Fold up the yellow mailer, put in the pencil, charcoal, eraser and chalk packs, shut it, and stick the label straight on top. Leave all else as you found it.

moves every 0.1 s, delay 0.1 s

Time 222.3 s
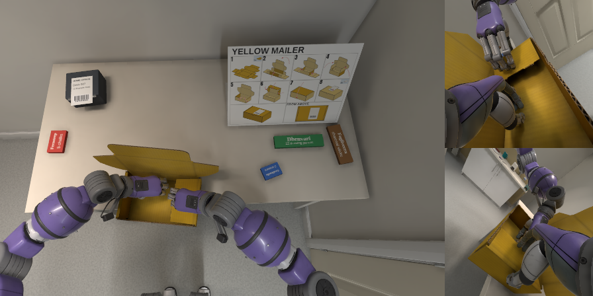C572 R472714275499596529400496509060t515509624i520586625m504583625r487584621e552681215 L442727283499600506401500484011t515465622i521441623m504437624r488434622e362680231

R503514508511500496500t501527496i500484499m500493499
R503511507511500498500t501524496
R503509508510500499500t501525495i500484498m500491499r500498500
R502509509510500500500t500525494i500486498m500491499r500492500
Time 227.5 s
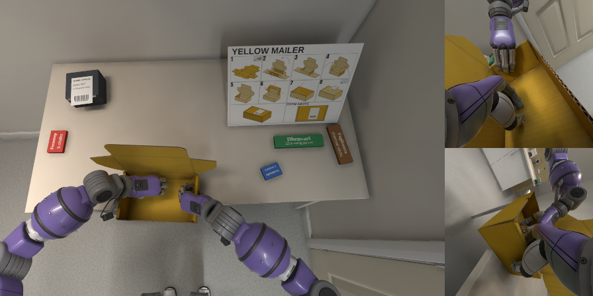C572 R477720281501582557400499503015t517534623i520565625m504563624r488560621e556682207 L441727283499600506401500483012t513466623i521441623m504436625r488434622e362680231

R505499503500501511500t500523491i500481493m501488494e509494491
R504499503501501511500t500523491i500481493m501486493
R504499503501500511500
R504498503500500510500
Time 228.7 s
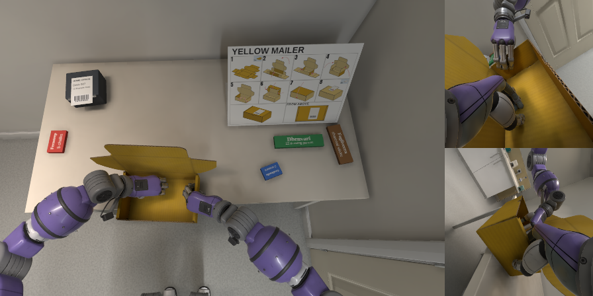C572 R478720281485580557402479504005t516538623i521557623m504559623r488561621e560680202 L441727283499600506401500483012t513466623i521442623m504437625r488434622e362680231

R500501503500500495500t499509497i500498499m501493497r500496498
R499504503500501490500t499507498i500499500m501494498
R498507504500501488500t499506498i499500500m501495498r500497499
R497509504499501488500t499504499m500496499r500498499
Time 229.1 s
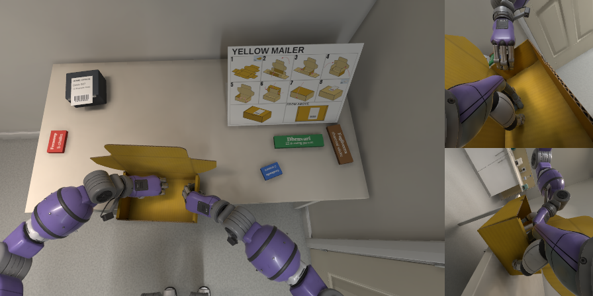C572 R478720281493581558401489503006t516537623i521558624m504558623r488560620e558681205 L441727283499600506401500483012t513466623i521442623m504437625r488434622e362680231

R498512503499500491500t500504499m500497500
R499513503499500495500i501500500m500498500r500500501
R499514502t502505499r500503501
R500515501r500502501
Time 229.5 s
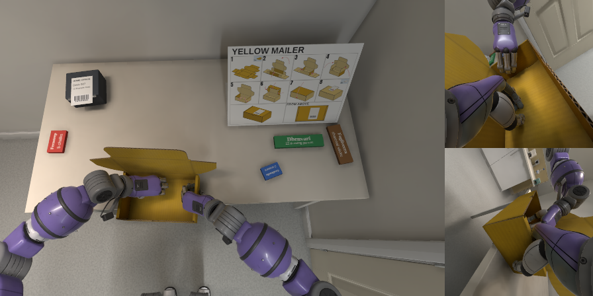C572 R478724282502582558400500504006t514536623i521558624m504557623r488559620e556683207 L441727283499600506401500483012t513466623i521442623m504437625r488434622e362680231

R500515500
R500517500499500499500t503506499i500499500
R501516500500500499500t502507498m500500501
R501515500t502507498
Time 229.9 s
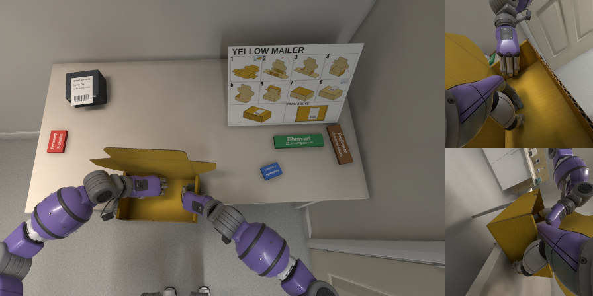C572 R477726282502582557400500504007t514535624i521558624m504557623r488561621e555683208 L441727283499600506401500483012t513466623i521442623m504437625r488434622e362680231

hold
hold
R501514501
Le504515493
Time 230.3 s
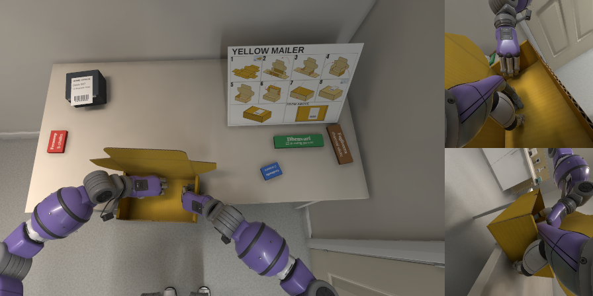C572 R477726282502583556400500504007t513535624i521557624m504557624r488561621e555683208 L441727283499600506401500483012t513466623i521442623m504437625r488434622e362680231

Le511527488
Le516534484
Le519535484
Le522533484
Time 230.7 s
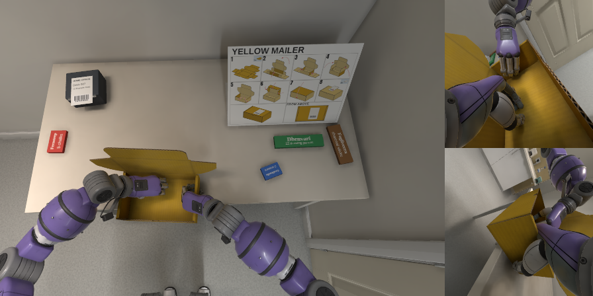C572 R477726282502583556400500504007t513535624i521557624m504557624r488561621e555683208 L441727283499600506401500483012t513466623i521441623m504436625r488434622e368691227

Le525531484
Le528529483
Le531527484
Le534525484
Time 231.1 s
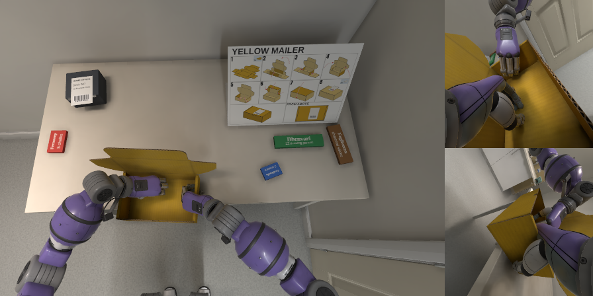C572 R477726282502583556400500504007t513535624i521557624m504557624r488561621e555683208 L441727283499600506401500483012t513466623i521441623m504436625r488434622e379702221

Le536522485
Le537519485
L499514498498500501500e534514487
Le520509491
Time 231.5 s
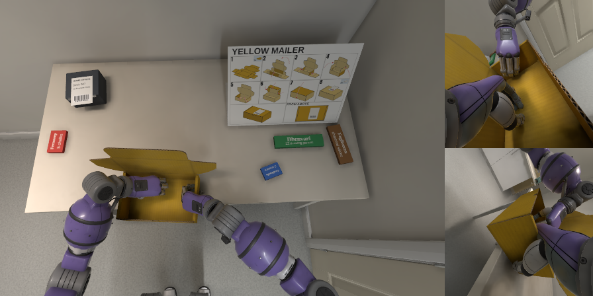C572 R477726282502583556400500504007t513535624i521557624m504557624r488561621e555683208 L441727283499600506401500483012t513466623i520441623m504436625r488434622e394708217

hold
hold
hold
R501507501t504515495i499495498m500498499r500499500 L498492498e487495505
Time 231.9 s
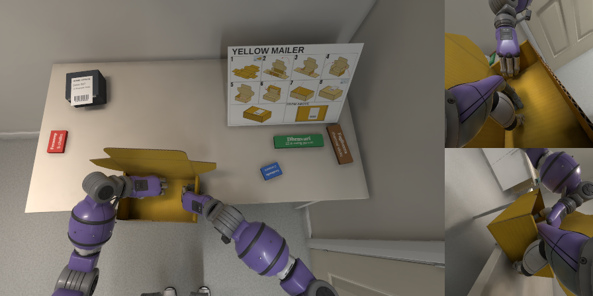C572 R477726282502583556400500504007t513535624i521557624m504557624r488561621e555683208 L441727283499600506401500483012t513466623i520441623m504436625r488434622e396709217

R501502501t505525490i499489496m500495498r500498499 L498471498e475485516
R501501502t506529486i499486494m500493497r500497499 L498453501t501503501i500497501m500499500e473477523
R501501501t506529486i499485493m500491496 L495452499500499500500t500504500i500497500m500497500r500498500e477476522
Rm500490496 L485460497500494498500t500509500i500492500m500492500r500492500e479485511
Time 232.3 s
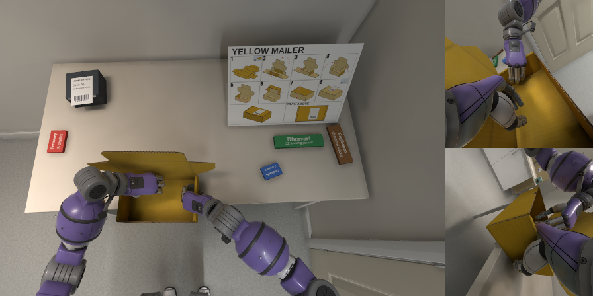C572 R477726282503582556400501504004t513539623i520557624m504558624r487559620e555683208 L440711282498600505401499483022t515471624i521435625m504435625r488434622e386701225

Ri500484494 L473471495499489497500t500509500i500491500m500491500r500491500e480495498
L462479493499486496500t500507500
R501502503 L458484492499484497500
R505502512500499500500 L456486492499483497500
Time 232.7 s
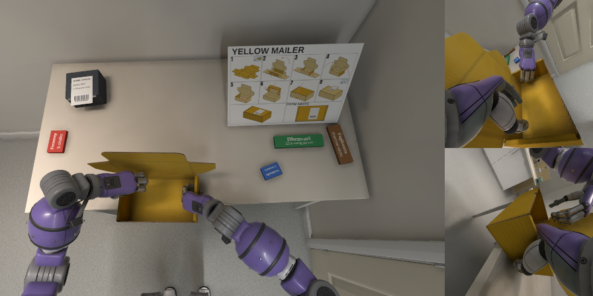C572 R477726282503582557400501504004t513538623i522557625m504557625r487559620e555683207 L426701279502600505407503464039t515480624i521426625m504426625r488425622e376700221

R509502524500498500500 L457487492499483496500
R512502532501497500500 L457487492499484497500
R513502535501496500500 L458487492499484497500
R513502533501496500500 L475492495500490498500
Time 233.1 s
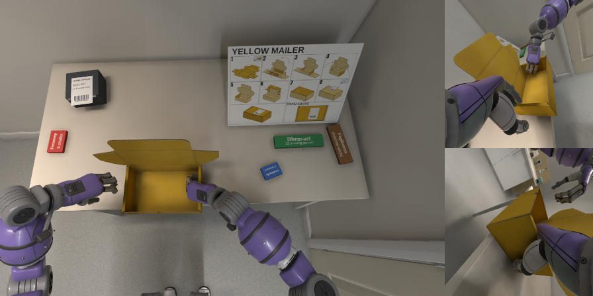C572 R482726294500582557400501499004t514538623i522556625m504557625r487559620e553681213 L408695276506600505419508442040t515481624i521426625m504426625r488425622e367701214

R511501529501497501500t504528486 L491498498
R507501518
hold
R501501502
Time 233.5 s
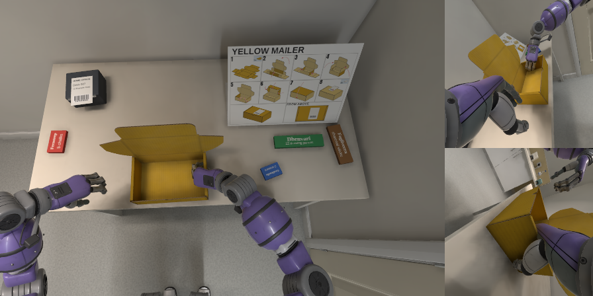C572 R485726301498583556400500497004t514538623i522556625m504557625r487559620e550681217 L405694275507600505421508440040t515481624i521426625m504426625r488425622e365701213

hold
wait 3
L501501501
hold
Rt503528487i498484493m501490495
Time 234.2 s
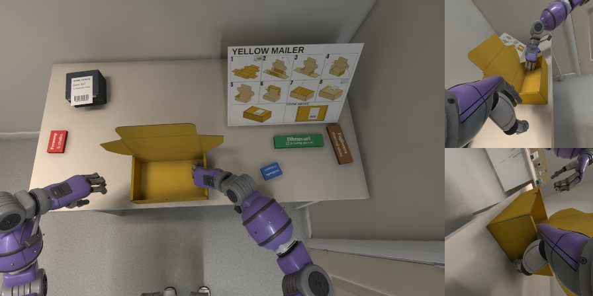C572 R485726302499583556400500497004t514538623i522556625m504557625r487559620e550681217 L405694275507600505421508440040t515481624i521426625m504426625r488425622e366701213

hold
hold
R500500500500500500500
hold
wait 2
